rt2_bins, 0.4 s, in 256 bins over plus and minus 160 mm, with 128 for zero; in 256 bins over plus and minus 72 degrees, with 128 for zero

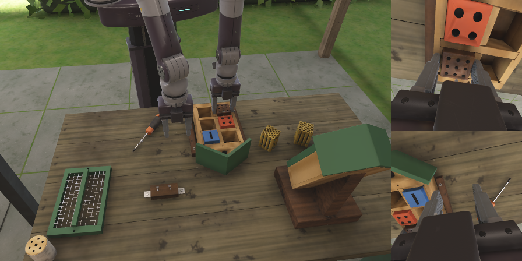R 518 -75 144, 1 0 -100, -20 -98 0, 55. L 397 132 78, 0 0 -100, -21 -98 0, 56. Base. Camera 1106 -220 763, -66 23 -71, 33 95 0

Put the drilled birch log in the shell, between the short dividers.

0 128 128 128 128 128 128 107 128 128 159 128 128 128 104 128 128 128
